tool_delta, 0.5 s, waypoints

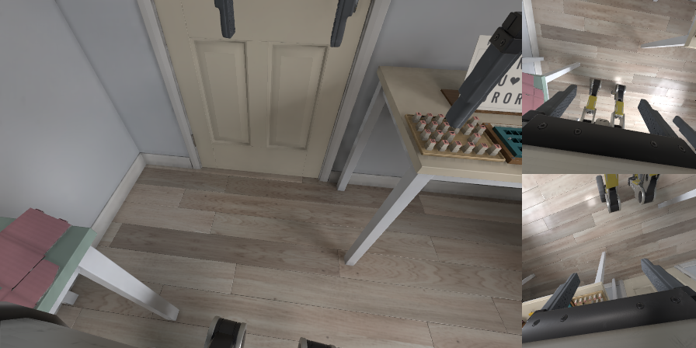R 259 140 186, 0 100 0, -98 0 21, 110. L 22 92 286, 0 100 0, 98 0 -21, 110. Base. Head 12 50. Camera 433, 0 77 64, 100 0 0

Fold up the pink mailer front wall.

R500500500 L500499500 B512500559 E500500
